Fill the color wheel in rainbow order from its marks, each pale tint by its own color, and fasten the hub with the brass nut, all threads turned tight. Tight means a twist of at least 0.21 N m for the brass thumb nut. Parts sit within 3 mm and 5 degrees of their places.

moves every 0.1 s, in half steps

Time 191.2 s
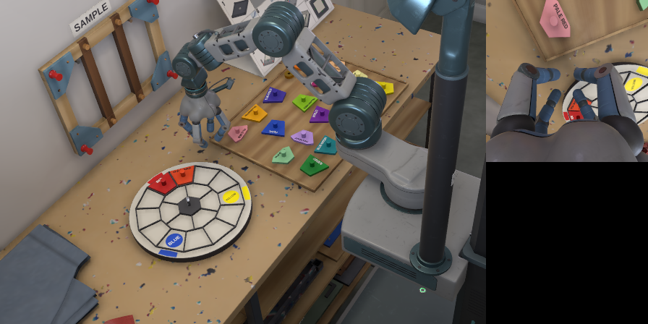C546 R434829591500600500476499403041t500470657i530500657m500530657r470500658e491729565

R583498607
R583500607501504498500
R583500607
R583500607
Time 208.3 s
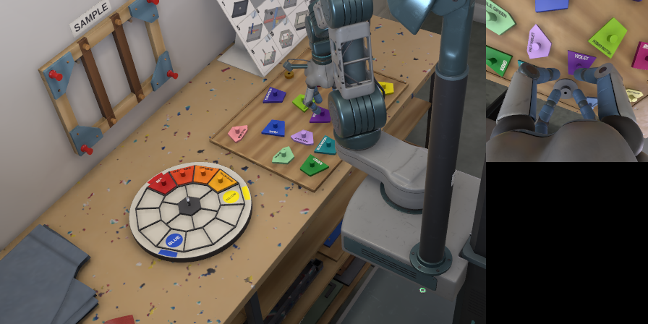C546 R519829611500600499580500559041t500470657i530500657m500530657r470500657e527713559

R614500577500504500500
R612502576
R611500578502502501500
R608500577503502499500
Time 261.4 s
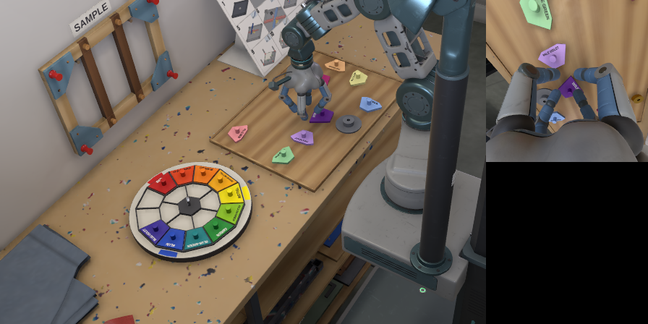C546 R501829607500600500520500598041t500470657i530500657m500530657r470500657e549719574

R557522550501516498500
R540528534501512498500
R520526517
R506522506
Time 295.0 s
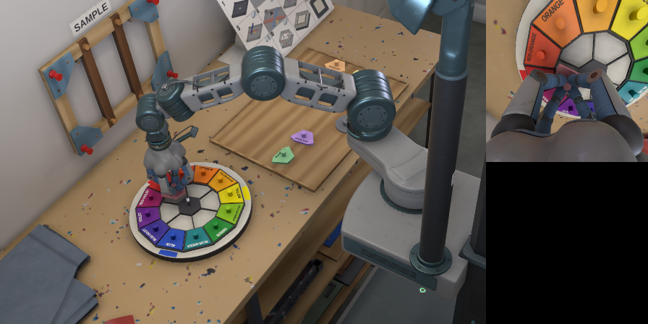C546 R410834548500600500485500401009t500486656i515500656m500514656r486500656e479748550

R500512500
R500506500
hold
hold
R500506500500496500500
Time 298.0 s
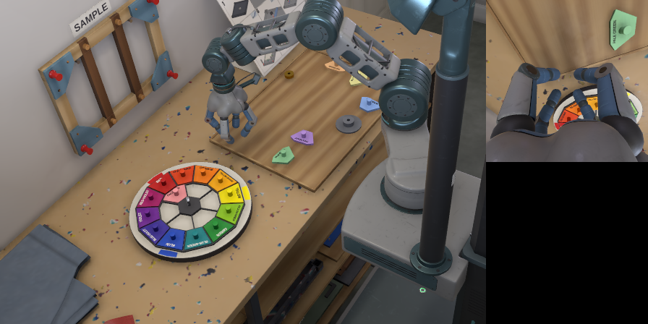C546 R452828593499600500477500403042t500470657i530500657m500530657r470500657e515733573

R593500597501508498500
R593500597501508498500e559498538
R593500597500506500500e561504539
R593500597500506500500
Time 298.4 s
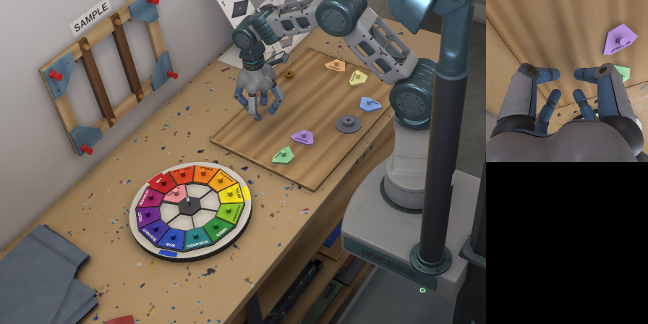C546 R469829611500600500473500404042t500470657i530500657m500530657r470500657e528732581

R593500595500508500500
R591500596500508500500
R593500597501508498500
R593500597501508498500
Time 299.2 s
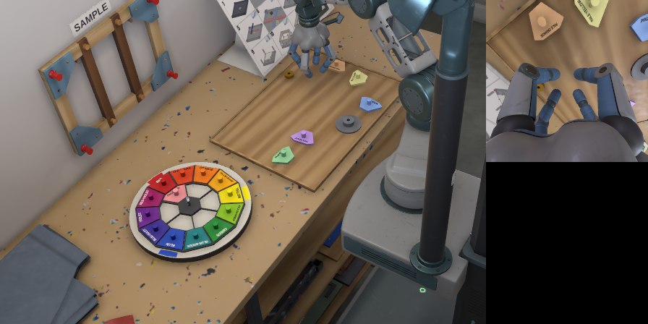C546 R509829652500600500462500407042t500470657i530500657m500530657r470500657e548736598

R581504583500506500500
R567512572503506499500
R548522553503506499500
R533528534
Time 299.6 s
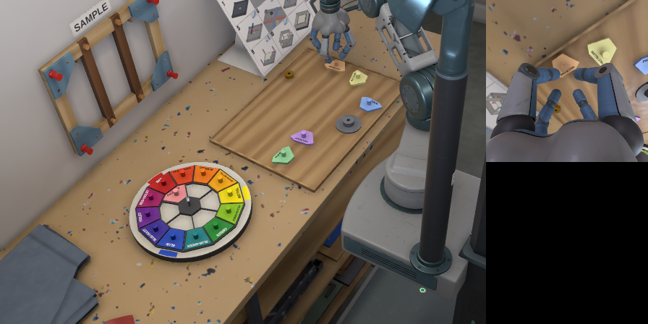C546 R526831669500600500457500410042t500470657i530500657m500530657r470500657e553743607

R515528518
R504522506
R497514501
hold
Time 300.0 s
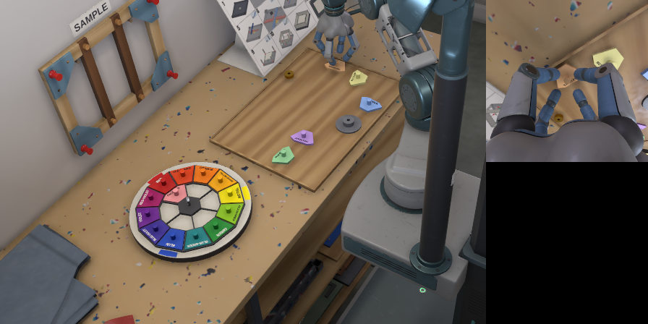C546 R528836672500600500457500410042t500470657i530500657m500530657r470500657e553746609

R500502500
hold
hold
R500514500t500512500i489500500m500488500r511500500
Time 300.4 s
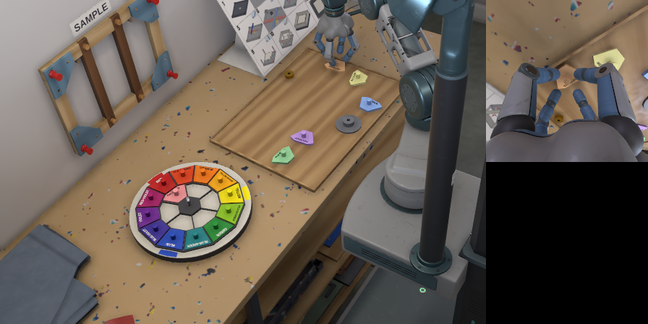C546 R528836672500600500457500410041t500470657i530500657m500530657r470500657e553746609

R500528500
R498528499t500512500i489500500m500488500r512500500
R498518499i493500500m500495500r505500500
Rt500505500m500495500r505500500
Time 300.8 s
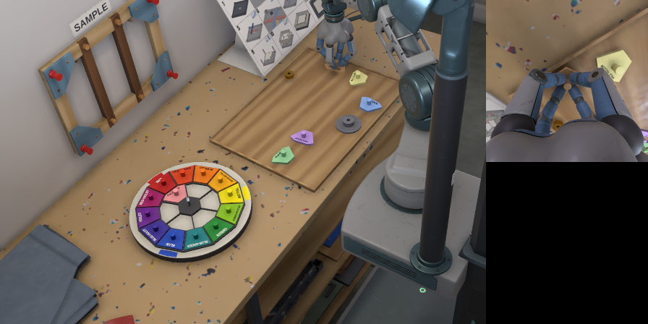C546 R528841672500600500457500410015t500484658i518500657m500518658r482500657e553748610

Ri495500500m500496500r504500500
Rt500503498i497500498m500496498r504500498
Rt500505497i493500496m500492496r507500496
Rt500508496i489500494m500488493r511500494
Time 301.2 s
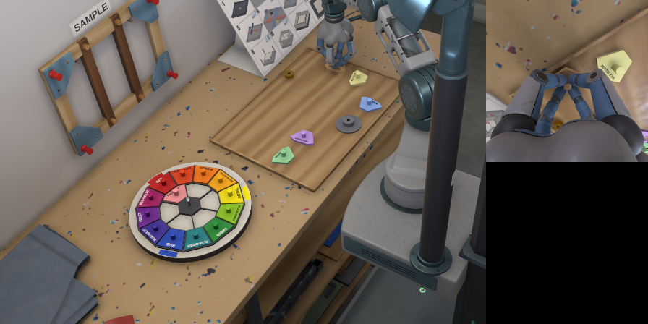C546 R528841672500600500457500410010t500486657i515500656m500515657r486500656e553748610

Ri490500495r510500495
R500492500t500506497
R500484500
R501468498
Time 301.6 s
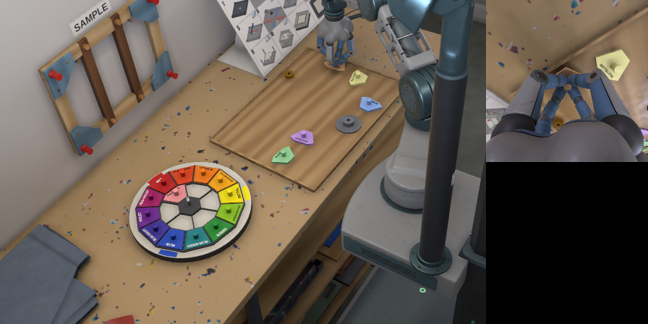C546 R528839672500600500457500410009t500487656i514500656m500515657r486500656e553747610

R497456495
R488448486500504500500
R474450471500512500500
R455460450498526499500e491468463
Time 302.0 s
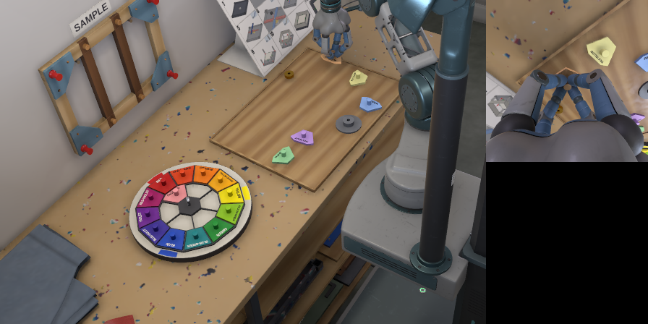C546 R524829667500600501451501413009t500487656i514500656m500515656r486500656e553741606

R440476430498540499500
R425490413498556499500
R412496400500566500500
R407498392500572500500
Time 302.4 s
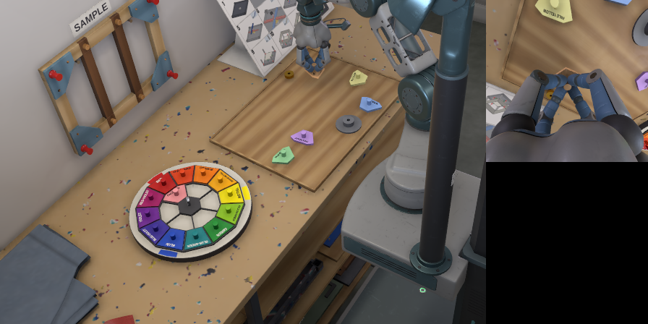C546 R508827648500600501420501440009t500487656i514500656m500515656r486500656e547733596

R407500392500574500500
R407500392498574499500e460482454
R407500392497574501500
R407500392497574501500
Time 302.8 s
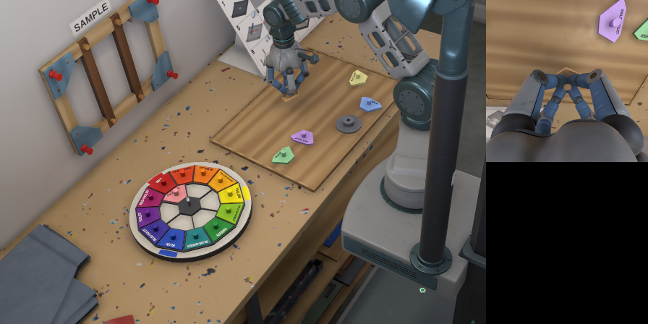C546 R490827628500600501401500483009t500487656i514500656m500515656r486500656e538729585

R405500392500574500500
R405500392500574500500
R407500392500576500500
R408500393497576501500e443504463
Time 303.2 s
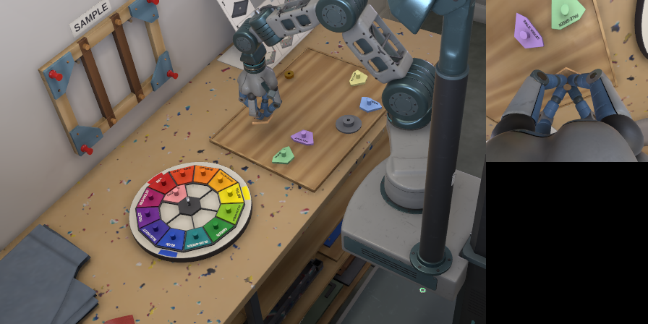C546 R468827602500600501410500543009t500487656i514500656m500515656r486500656e526727576

R407500392497574501500e441508462
R407500392500574500500e436512458
R407500392500574500500e432512457
R407500392500574500500e433516455
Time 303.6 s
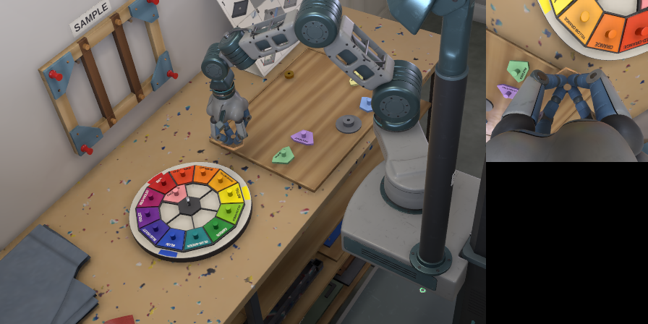C546 R451827582501600500439500579009t500487656i514500656m500515656r486500656e513729567

R408498395499576502500
R411502398499576502500
R417504404500572500500
R431512421500562500500
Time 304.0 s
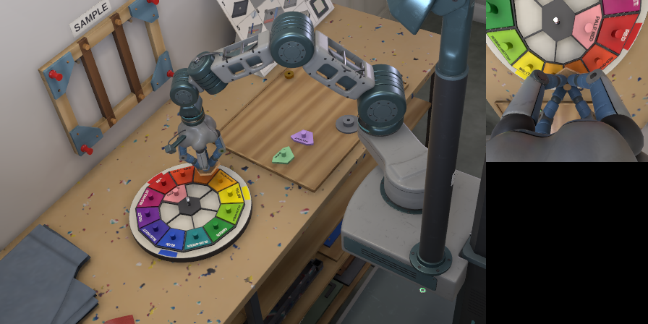C546 R432827560501600500488500599009t500487656i514500656m500515656r486500656e497733557

R448522441501550503500
R467528464501532503500
R483530482499518502500
R494526492
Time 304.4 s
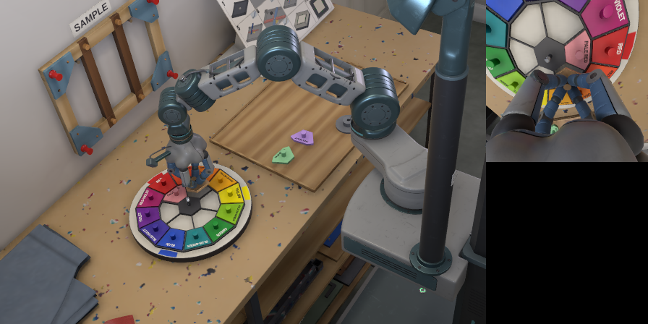C546 R423833551500600500515500599009t500487656i514500656m500515656r486500656e489737552

R500520500
R502512501
hold
R500502500
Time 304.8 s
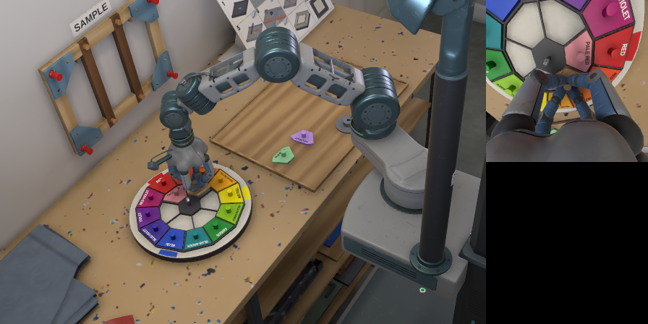C546 R424836551500600500515500599009t500487656i514500656m500515656r486500656e488738552

hold
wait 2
R500504500
R500508500
R500512500
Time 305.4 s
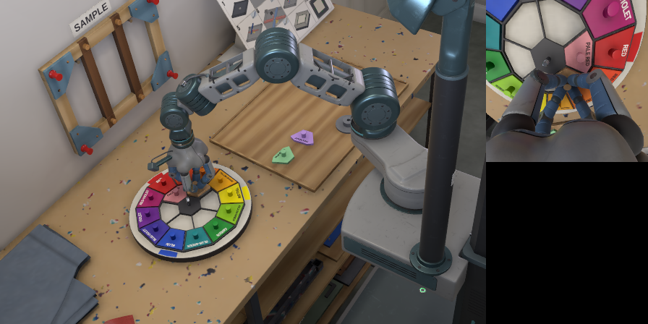C546 R423837551500600500515500599009t500487656i514500656m500515656r486500656e488739552

R502512501
R502510501
R500508500
R500506500
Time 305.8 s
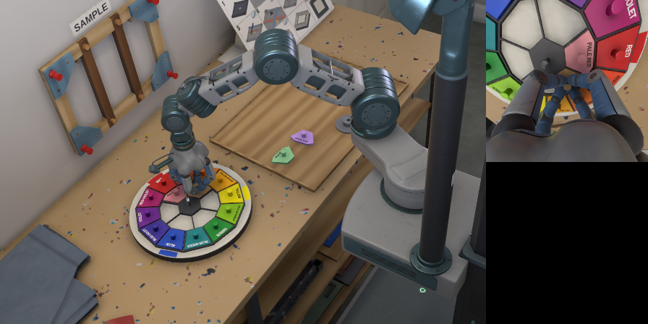C546 R424839551500600500515500599009t500487656i514500656m500515656r486500656e487739552

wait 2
R500502500t500503499i495500498m500495498r504500498
R500498500t500500501i499500500m500500501r499500500
R500490500t500498500i502500500m500502500r498500500
R500480500t500496500i504500500m500504500r496500500
R500466500t500488500i511500500m500511500r490500500
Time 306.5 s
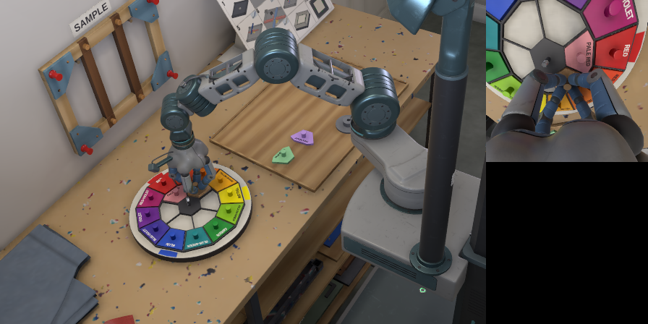C546 R424837551500600500515500599013t500485657i517500657m500517657r484500657e488738552

R504456501500498500500t500483500i514500500m500516500r487500500
R513460511500496500500t500488500m500511500e525484508
R528474524501494498500i506500500r493500500e531486514
R547488543500488500500i502500501r497500501e543480524
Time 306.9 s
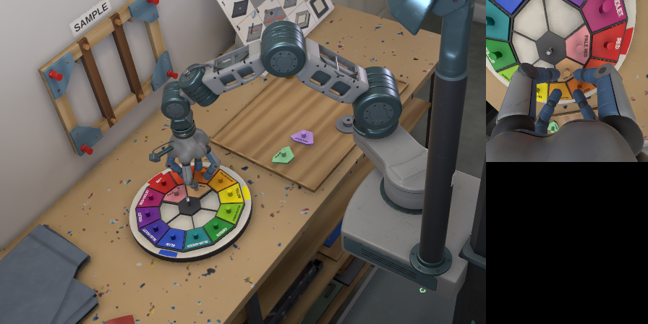C546 R426829553500600500513500599042t500469657i530500657m500530657r471500657e493735553

R566496557500478500500e555476532
R584498573500468500500e569474539
R595498583500462500500
R600500587501460498500
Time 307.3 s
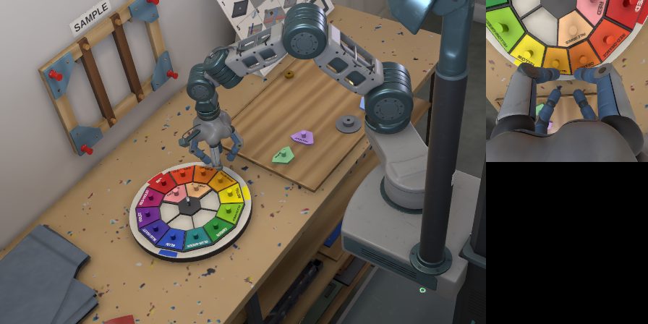C546 R443828568499600500491500600042t500469657i530500658m500531657r470500657e507729561

R602500588499460497500
R602500588498460499500
R602500588500460500500
R602498588501458498500
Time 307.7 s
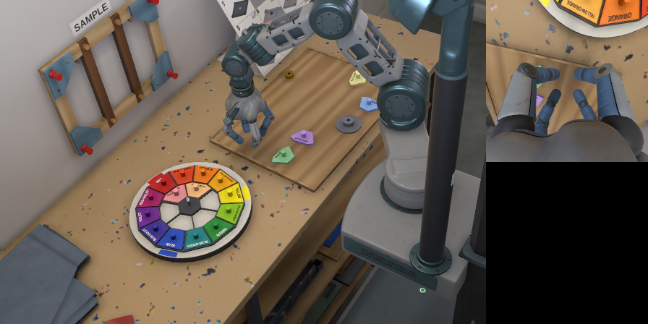C546 R465829587499600500463500593042t500469657i530500658m500531657r470500658e523724569

R602500588501458498500
R601500589500460500500e572496530
R601500589500460500500
R602500588501458498500
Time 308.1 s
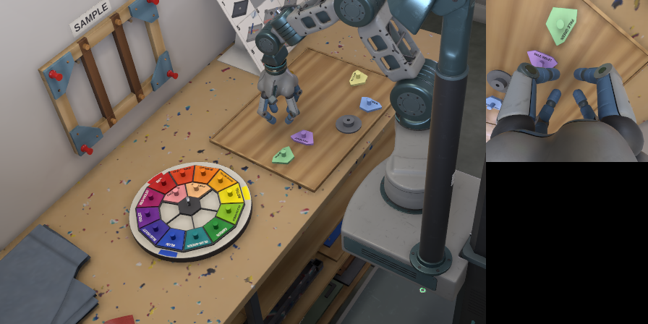C546 R484828603499600500440500580042t500469657i530500658m500531657r470500658e538723575

R600500587501458498500
R602500588501458498500
R604500588500460500500
R602500588500460500500
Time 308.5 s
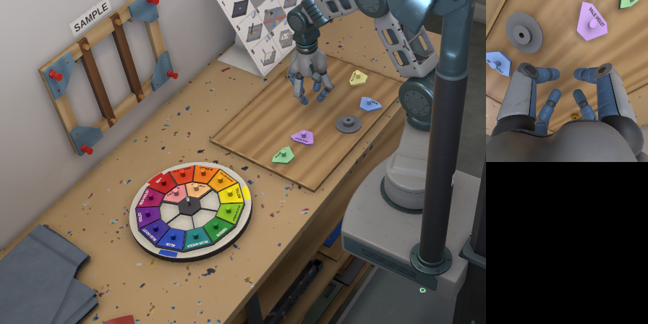C546 R508828624500600500416500555042t500469657i530500658m500531657r470500658e550723581

R600500589501458498500
R600500589503458499500e548520534
R599500584502458501500e549524537
R589504575500462500500e541524534
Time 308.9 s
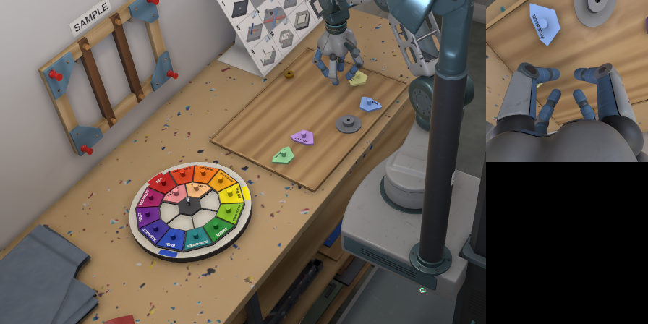C546 R530828643500600500404500527042t500469657i530500658m500531657r470500658e560727589

R574512564501466498500
R552522548503472499500
R536528533502480501500
R520528517
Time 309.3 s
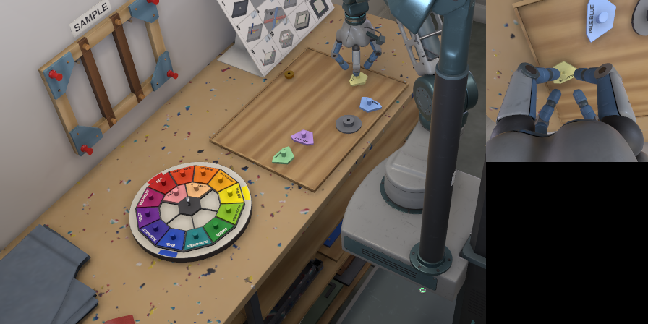C546 R542833653500600500400500507042t500469657i530500658m500531657r470500658e565732595

R506522506
R500514500
R499506497
hold
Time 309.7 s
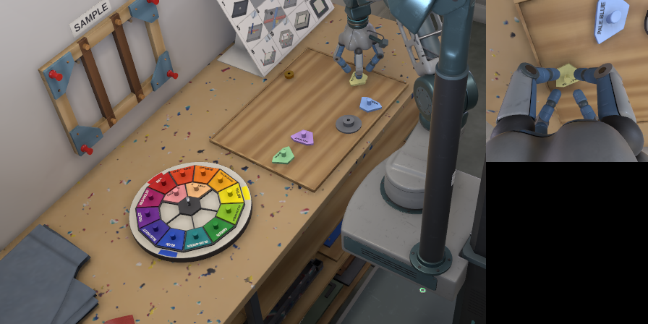C546 R543836654500600500400500506042t500469657i530500658m500531657r470500658e565733597

R500500500500498500500
hold
hold
hold
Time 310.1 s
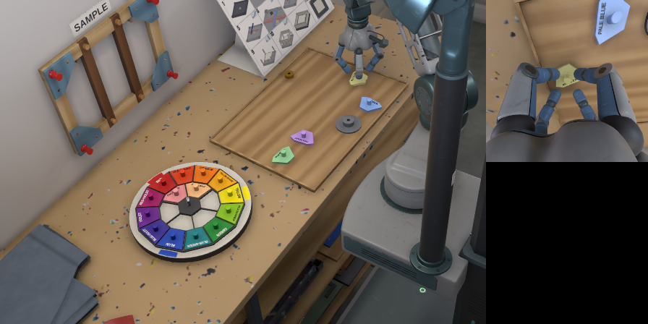C546 R543836654500600500400500505042t500469657i530500658m500531657r470500658e565733597

R498516499t500511501i488500500m500489501r512500500
R498530499
R500528500t500512500i487500500m500488500r513500500
R500516500t500502499i497500499m500497499r503500499
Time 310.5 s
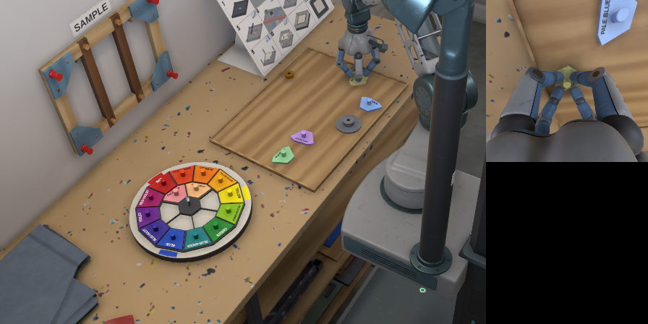C546 R543840654500600500400500505021t500480658i519500658m500521658r481500658e564735598

Rt500505498i492500497m500492497r507500497
R500502500t500501499i498500499m500498499r502500499
Rt500504499i494500498m500494498r506500498
Rt500506498i491500496m500492496r509500496
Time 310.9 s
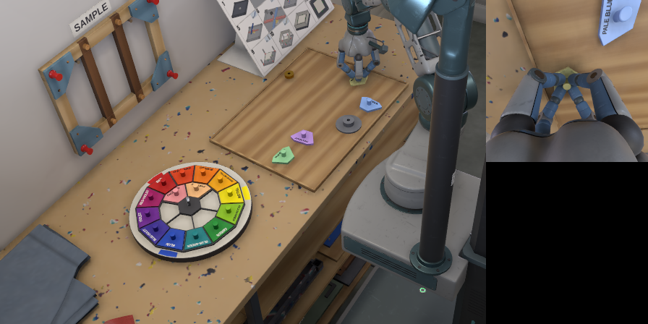C546 R543841654500600500400500505014t500483656i516500657m500516656r484500656e564735599

Rt500507497i489500495m500490495r511500495
hold
R500494500i490500495
R500484500
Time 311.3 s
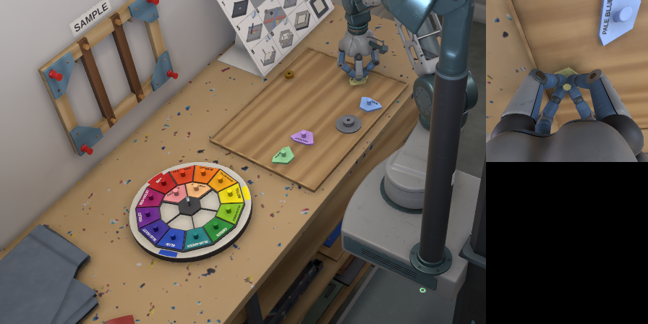C546 R543841654500600500400500505010t500486656i514500656m500515656r486500656e564735599

R499468497t500504498
R497454497500502500500
R487448487500504500500
R473450472500510500500
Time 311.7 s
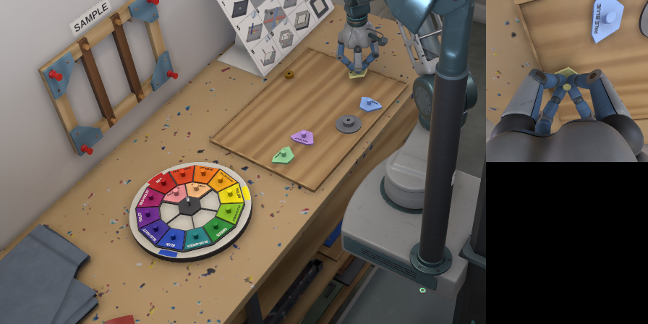C546 R542834654500600500400500506010t500486656i514500656m500515656r486500656e565731595

R453462451500522500500
R437476435500536500500
R419490419498550499500
R409496405498560499500e465480457
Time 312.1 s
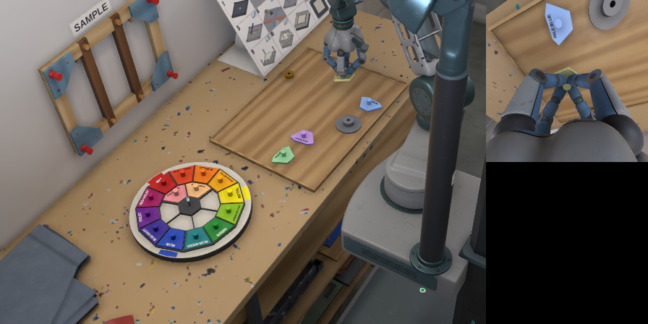C546 R529827640500600500405500531010t500486656i514500656m500515656r486500656e560724586

R402500399498564499500e464484457
R403500397500566500500
R400500399500566500500
R400500399500566500500
